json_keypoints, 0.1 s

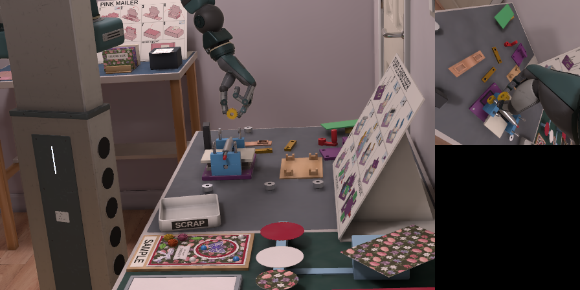R -107 -541 124, -36 18 -92, 28 -91 -29, 11, tips 15 28 124, 16 63 125, 6 45 63. Base. Camera -1729 -1255 591, 86 41 -30, 40 -91 -8
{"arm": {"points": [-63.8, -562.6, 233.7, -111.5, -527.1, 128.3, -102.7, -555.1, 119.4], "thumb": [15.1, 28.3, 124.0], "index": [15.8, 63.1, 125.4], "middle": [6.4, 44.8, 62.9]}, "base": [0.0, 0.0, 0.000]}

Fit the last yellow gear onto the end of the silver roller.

{"arm": {"points": [-70.4, -562.1, 201.2, -116.9, -530.2, 94.8, -111.2, -548.4, 88.7], "thumb": [16.1, 39.4, 121.1], "index": [17.1, 51.2, 121.3], "middle": [6.4, 45.0, 63.0]}}
